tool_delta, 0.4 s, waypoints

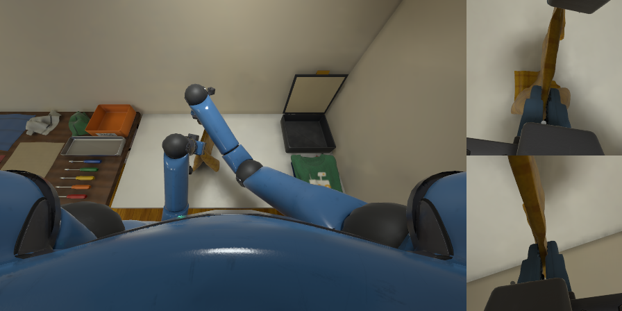R -118 589 477, 2 96 28, -98 -3 20, 9. L -148 590 345, 9 86 50, 98 3 -22, 9. Base. Head 0 63. Camera 796, 0 89 45, 100 0 0

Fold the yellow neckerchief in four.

R482471482500492521496 L523505489495504520496 B500500500
